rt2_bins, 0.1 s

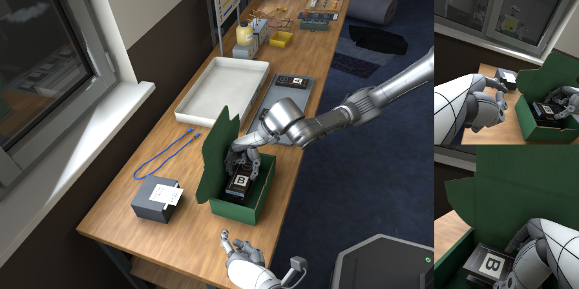R 616 62 889, 0 39 -92, 100 0 0, 34, tips 13 15 134, 17 83 135, 7 49 68, -11 47 60. L 498 300 954, 11 -81 -57, -99 -14 0, 0, tips 27 -86 102, 31 -119 131, 5 -43 71, -11 -41 64. Base. Camera 363 619 1644, 35 -61 -71, -92 -38 -12

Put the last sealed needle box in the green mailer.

0 127 128 121 128 128 128 207 128 128 128 128 128 128 128 128 128 128 128 128 128 128 128 128 128 128 255 128 128 128 128 128 128 128 128 128 128 128 128 128 128 128
